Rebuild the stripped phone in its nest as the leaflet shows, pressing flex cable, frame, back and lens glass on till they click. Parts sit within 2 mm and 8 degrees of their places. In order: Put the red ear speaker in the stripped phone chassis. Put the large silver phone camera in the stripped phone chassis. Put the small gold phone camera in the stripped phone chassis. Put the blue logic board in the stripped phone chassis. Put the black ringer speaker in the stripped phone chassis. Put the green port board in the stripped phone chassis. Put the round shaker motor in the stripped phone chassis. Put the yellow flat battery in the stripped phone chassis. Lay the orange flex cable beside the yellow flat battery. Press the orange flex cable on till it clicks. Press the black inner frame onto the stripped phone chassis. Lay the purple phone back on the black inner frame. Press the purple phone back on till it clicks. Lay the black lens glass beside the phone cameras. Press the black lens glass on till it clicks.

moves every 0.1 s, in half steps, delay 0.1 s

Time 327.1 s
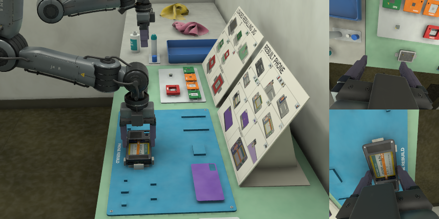C528 R475666513500600500400500496073e387594521 L475639668502600498500498400094e388595640

R500500503
hold
hold
R500504500
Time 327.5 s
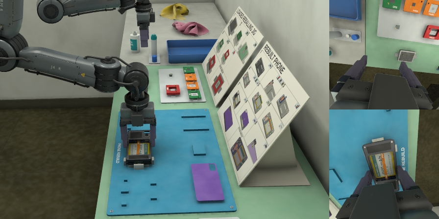C528 R475666513500600500400500496073e387594521 L475639668502600498500498400094e388595640

R500506500
R500506500
R500504500
R500504500
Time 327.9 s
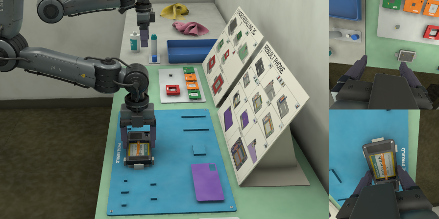C528 R475667513500600500400500496073e387594521 L475639668502600498500498400094e388595640

hold
hold
R500500500
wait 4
R500502500
R499504502
R499506502
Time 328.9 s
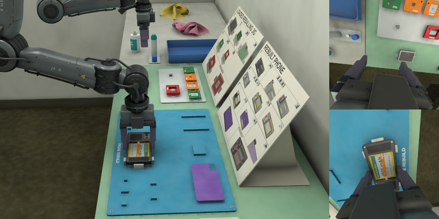C528 R475668513500600500400500496073e387594521 L475639668502600498500498400094e388595640

R497510500
R496514502
R494518501
R493522502
R490526503
R490528503
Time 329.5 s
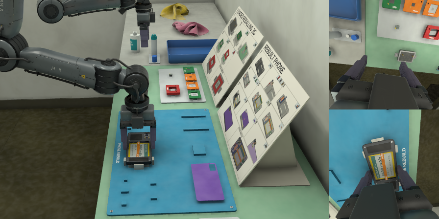C528 R475668513501600500400500497073e387593521 L475639668502600498500498400094e388595640

R490530503
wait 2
R489530504
R488534503
R486536505
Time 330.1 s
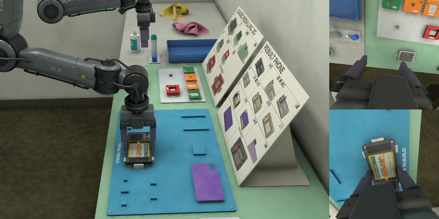C528 R475668513501600499400501496073e387593521 L475639668502600498500498400094e388595640

R486536505
hold
hold
R490524503
R493514502
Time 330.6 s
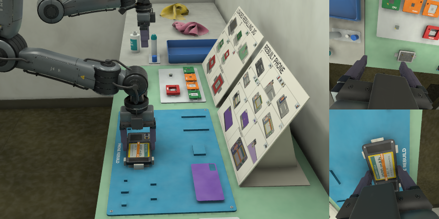C528 R475669513501600499400501496073e386594520 L475639668502600498500498400094e388595640

R496504502
R500498500502500501510
R500496500502500501505
hold
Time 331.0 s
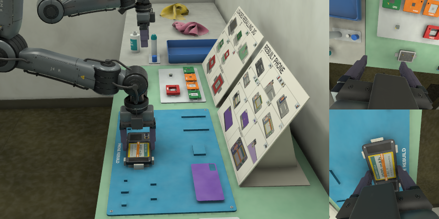C528 R475668513501600500400501496073e387594521 L475639668502600498500498400094e388595641

hold
hold
hold
hold
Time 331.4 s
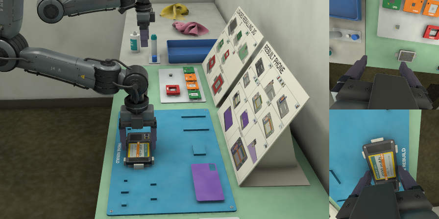C528 R475668513500600500400500496078e387594521 L475639668502600498500498400094e388595641

hold
R506482495
R517468488
R542476469
R565488446
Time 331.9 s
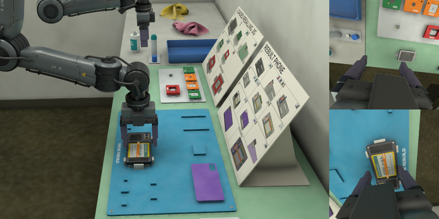C528 R478664511500600500400500496078e391595523 L475639668502600498500498400094e388595640

R578494436
R582498434
R582500434
R582500434
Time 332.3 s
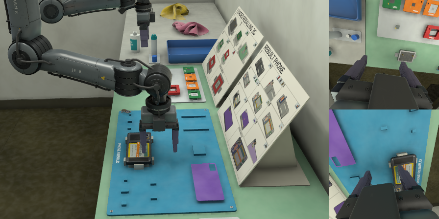C528 R495663497500600500400500496078e411596519 L475639668502600498500498400094e388595640

R580500433
R578500436
R570500443
R559504450e568474454
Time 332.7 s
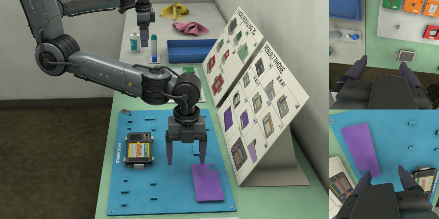C528 R513663483500600500400500496078e430592510 L475639668502600498500498400094e388595640

R548512461
R534518473
R517522488
R504520495
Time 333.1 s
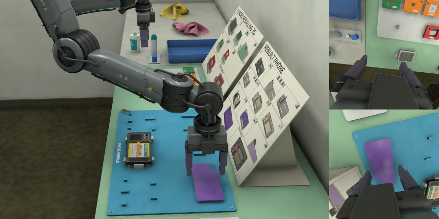C528 R522666475500600500400500497078e441587503 L475639668502600498500498400094e388595640

hold
R500502500
hold
hold
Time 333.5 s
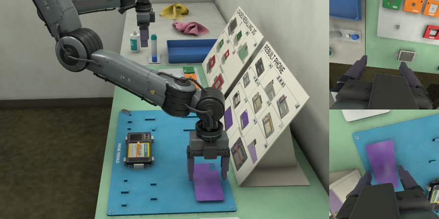C528 R523668475500600500400500496078e441587503 L475639668502600498500498400094e388595640

R499508502
R499514502
R500512500
R501508498
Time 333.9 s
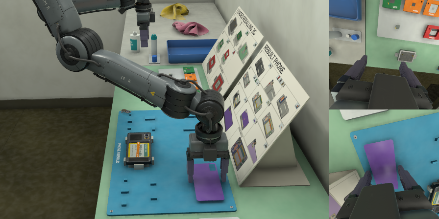C528 R522670475500600500400500496078e441587503 L475639668502600498500498400094e388595640

R501506498
R500504500
R500502500
R500502500
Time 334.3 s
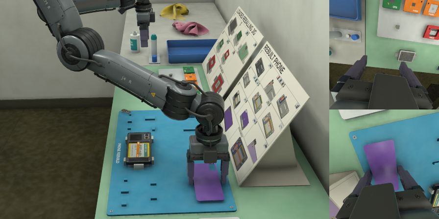C528 R522671475500600500400500496078e442586503 L475639668502600498500498400094e388595640

R500502500500500500497
R500500500
hold
hold
R500500500500500500497
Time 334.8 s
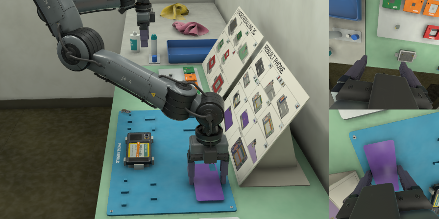C528 R523671475500600500400500496075e442586503 L475639668502600498500498400094e388595640

hold
R500500500500500500497
hold
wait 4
R498480503
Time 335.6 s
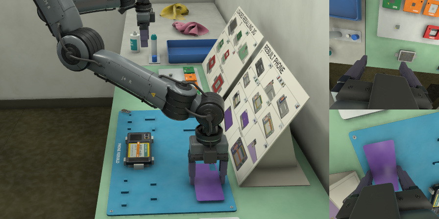C528 R523671475500600500400500496070e442586503 L475639668502600498500498400094e388595640

R490462510
R464460530
R436466549
R421480563
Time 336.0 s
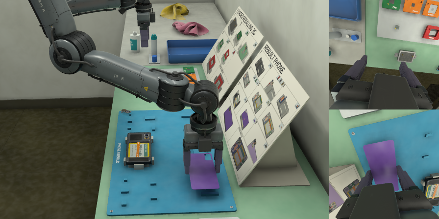C528 R515663481501600500400501496070e430592509 L475639668502600498500498400094e388595640

R417492567
R417498567
R416500569
R417502567
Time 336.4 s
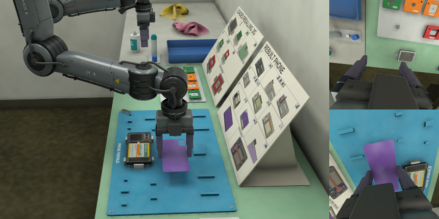C528 R496661496501600500400501496070e409596519 L475639668502600498500498400094e388595640

R420502564
R426502559
R437504552
R451510540
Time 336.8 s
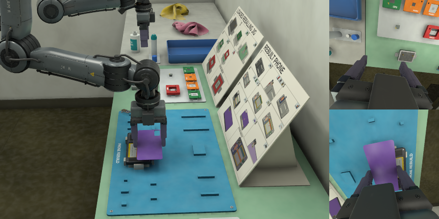C528 R480662509501600500400501496070e391595523 L475639668502600498500498400094e388595640

R466518527
R482520514
R495518504
R500510500
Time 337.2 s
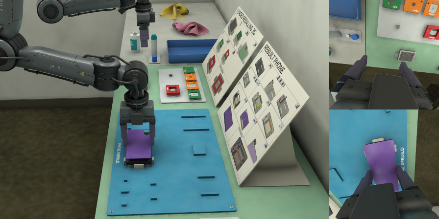C528 R475666513500600500400500496070e387594522 L475639668502600498500498400094e388595640

R502504501
hold
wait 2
R500502500
R500504500
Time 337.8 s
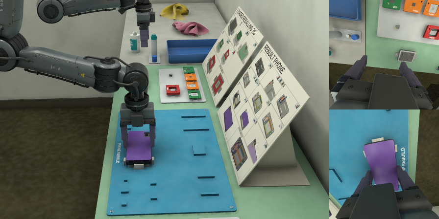C528 R475666513500600500400500496070e387594522 L475639668502600498500498400094e388595640

R500504500
R500504500
hold
R500502500
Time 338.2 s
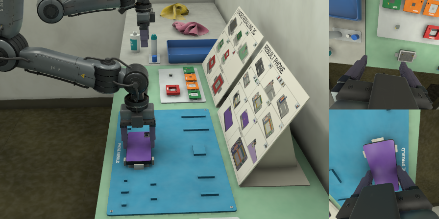C528 R475667513500600500400500496070e387594522 L475639668502600498500498400094e388595640

hold
R500502500500500500504
hold
hold
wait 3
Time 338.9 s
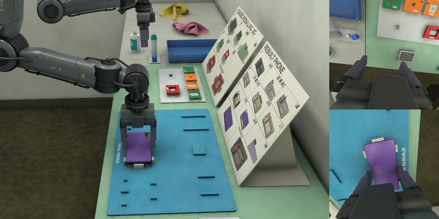C528 R475667513500600500400500496074e387594522 L475639668502600498500498400094e388595640

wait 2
R498494499
R498488499500500500474
R500494500
hold
R500502500
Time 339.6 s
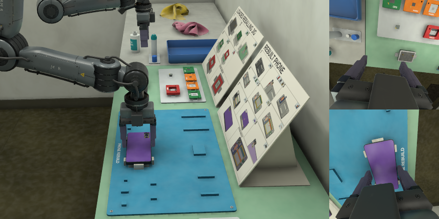C528 R475666513500600500400500496072e387594522 L475639668502600498500498400094e388595640

R500502500
R500502500
R500502500
R500502500
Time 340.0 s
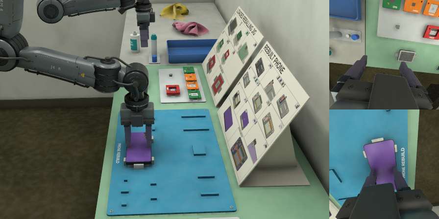C528 R475666513500600500400500496048e387594522 L475639668502600498500498400094e388595640

R500504500
R499506502
R499508502
R496512502
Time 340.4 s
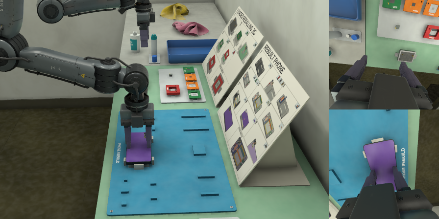C528 R475667513500600500400500496048e387594522 L475639668502600498500498400094e388595640

R496516502
R493520502
R493522502
hold
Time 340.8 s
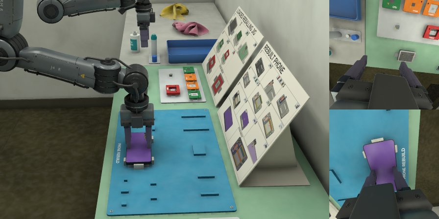C528 R475667513500600500400500496048e387593521 L475639668502600498500498400094e388595640

hold
R495516504
R496510502
R499506502
R500498503
R498484509500494500500
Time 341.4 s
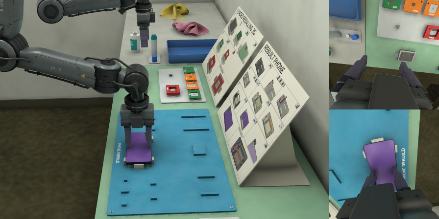C528 R475667513500600500400500496048e387594522 L475639668502600498500498400094e388595640

R497474520499486502480
R487478549500478503500
R481490576500472503500
R477498591499470504500
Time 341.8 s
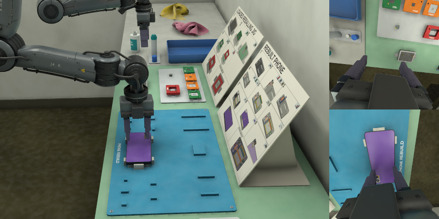C528 R473663524499600499402498481041e384593519 L475639668502600498500498400094e388595640

R477500594499470504500
R481498596500472503500
R478500600500472503500
R477500598499472504500
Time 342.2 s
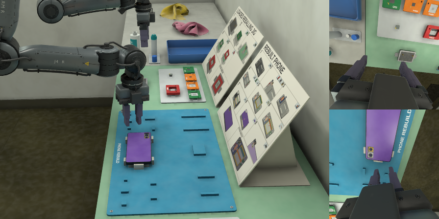C528 R468663545496600498409496459028e387593512 L475639668502600498500498400094e388595641

R476500596498470503500
R477500594499470502500
R480502591500472503500
R480504584499472504500
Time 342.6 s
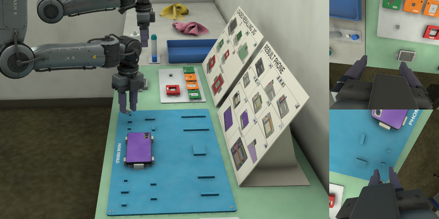C528 R462663566495600495421493440028e397595512 L475639668502600498500498400094e388595641

R483506573499470504500
R488514551499470502500
R491522534499474502500
R496522518499482502500
